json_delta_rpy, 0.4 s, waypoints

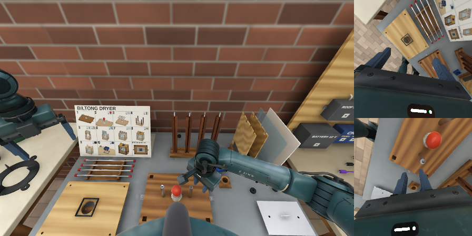R 361 -90 168, 0 -1 -100, 73 69 -1, 30. L 390 389 372, 0 0 -100, 63 -77 0, 110. Base. Head 0 40. Camera 114 0 712, 77 0 -64, 0 -100 0

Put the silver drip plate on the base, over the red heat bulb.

{"right": {"position": {"x": -15.3, "y": -87.0, "z": -2.5}, "rotation": {"roll": 0.1, "pitch": -0.2, "yaw": 33.0}}, "left": {"position": {"x": -0.2, "y": 0.0, "z": 0.0}}, "base": {"forward": -0.2, "left": -0.1, "turn_left": 0.0}, "head": {"pan": 0.1, "tilt": 0.0}}
